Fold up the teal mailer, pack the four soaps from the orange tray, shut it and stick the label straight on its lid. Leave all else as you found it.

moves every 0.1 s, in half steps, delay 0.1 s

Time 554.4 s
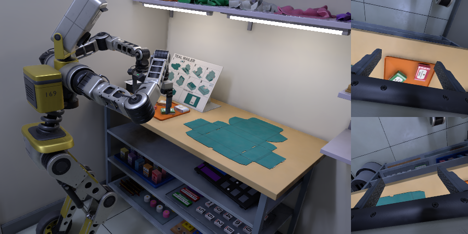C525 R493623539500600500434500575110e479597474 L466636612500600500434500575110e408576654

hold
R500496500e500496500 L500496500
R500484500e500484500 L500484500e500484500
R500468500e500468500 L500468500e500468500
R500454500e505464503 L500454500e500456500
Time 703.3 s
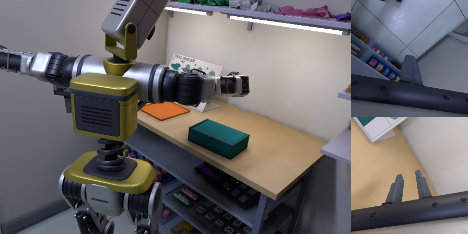C525 R551631608559538571550413506026e567585521 L390640549500600500402500520000e335571503

R500500500 B485499558
B487499551
R502500500 B489500542
R502500500 L500500502 B491500533
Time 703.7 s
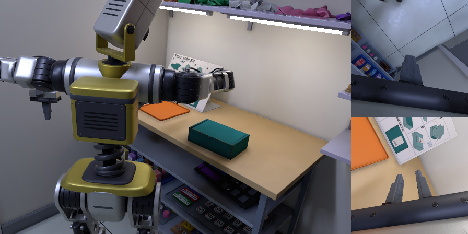C525 R524631615545538581548413514026e555585532 L375640528500600500400500503000e330571474

B494500524
L502500502 B496500515
R504500499 L502500502 B500500507
B507500507
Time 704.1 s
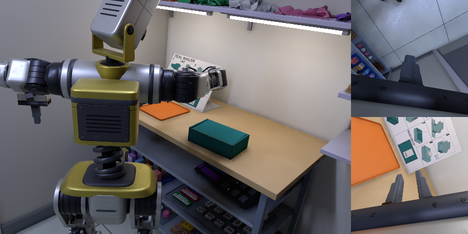C525 R512631617539538584547413518026e549585536 L370640519500600500400500495000e329571461

B519500515
B531501526
R497504505 B543501536
B552502544
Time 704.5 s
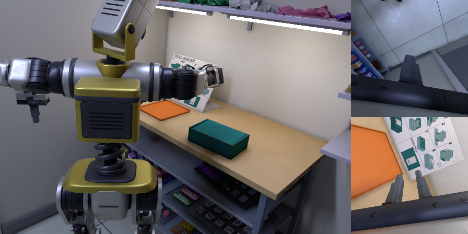C525 R505631625535538586546413520026e546585547 L367640522500600500400500491000e328571463

R498502502 L498500500 B559503551
R498502502 B563503555
B565503556
B565503555
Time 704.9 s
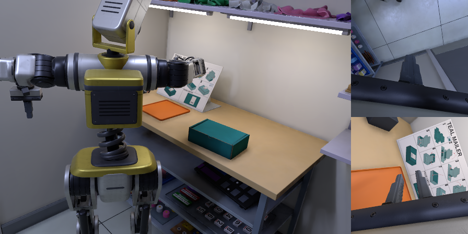C525 R477631655522538590543413526026e528585582 L356640532500600500403500476000e326571468

B562504553
B556503548
B548502541
L502500498 B538501533
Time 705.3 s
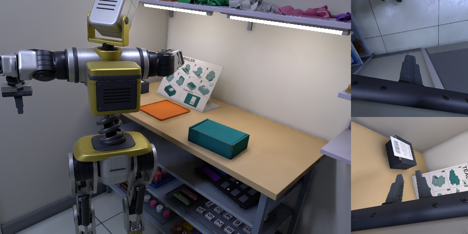C525 R442631681508538592538413533026e504585618 L341640541500600500408500462000e322571473

B527501523
R502498498 B514500513
R504496497 L502498500
hold
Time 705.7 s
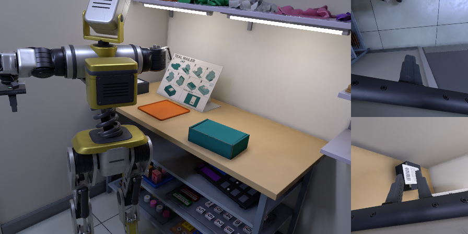C525 R424631692501538592535413536026e491585633 L334640545500600500411500455000e320571475

hold
hold
hold
hold
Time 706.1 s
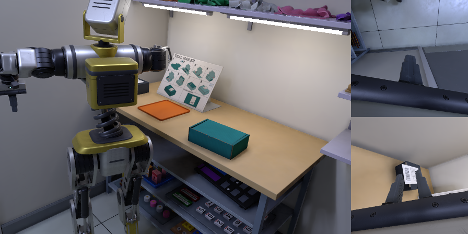C525 R425631691501538592535413535026e491585633 L335640544500600500411500455000e320571475

R501516520
R502534542
R506556560503502495500
R509568565507502493500
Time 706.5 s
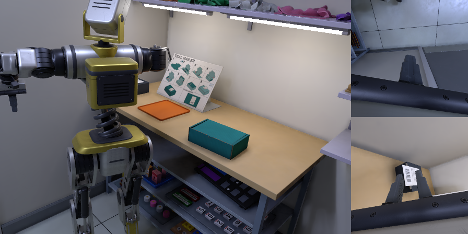C525 R425634696501538592535413535026e490586633 L335640544500600500411500455000e320571475

R513572551514500486500
R519564534518500481500
R524544525514500486500
R526520525507500493500
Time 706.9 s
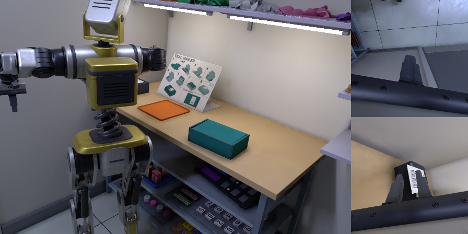C525 R428648707506530595527408527026e482595631 L335640544500600500411500455000e320571475

R528506526
R526502525500500500486
R516498514
R505496503
